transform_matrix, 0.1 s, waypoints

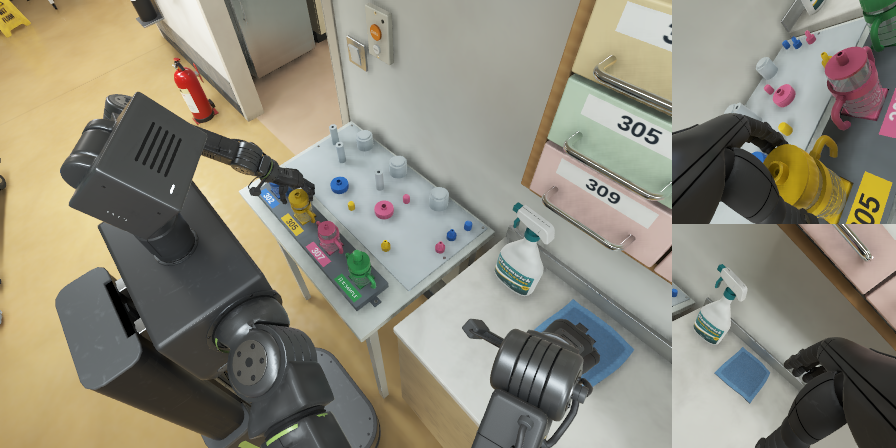R 376 -426 389, 0 0 -100, 100 0 0, 81, tips 13 -10 103, 18 89 104, 3 90 105, -11 90 102, -24 88 86. L 359 300 105, -2 1 -100, -87 49 3, 63, tips 13 -1 105, 20 -77 105, 5 -77 105, -8 -34 56, -18 -33 50. Base. Camera 101 -452 1009, 26 54 -80, 79 -60 -15
right matrix: 0.000 1.000 -0.003 0.376 1.000 0.000 0.000 -0.426 0.000 -0.003 -1.000 0.389; gripper: 0.081; thumb: 0.013 -0.010 0.103; index: 0.018 0.089 0.104; middle: 0.003 0.090 0.105; ring: -0.011 0.090 0.102; little: -0.024 0.088 0.086
left matrix: -0.490 -0.871 -0.023 0.359 -0.872 0.490 0.011 0.300 0.002 0.025 -1.000 0.105; gripper: 0.063; thumb: 0.013 -0.001 0.105; index: 0.020 -0.077 0.105; middle: 0.005 -0.077 0.105; ring: -0.008 -0.034 0.056; little: -0.018 -0.033 0.050
base: 0.000 0.000 0.000

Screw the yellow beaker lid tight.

right matrix: 0.000 1.000 -0.001 0.376 1.000 0.000 0.000 -0.426 0.000 -0.001 -1.000 0.389
left matrix: -0.015 -1.000 -0.007 0.362 -1.000 0.015 0.003 0.299 -0.003 0.007 -1.000 0.107; thumb: 0.013 -0.002 0.105; ring: -0.009 -0.034 0.056; little: -0.018 -0.034 0.049
base: 0.000 0.000 0.001
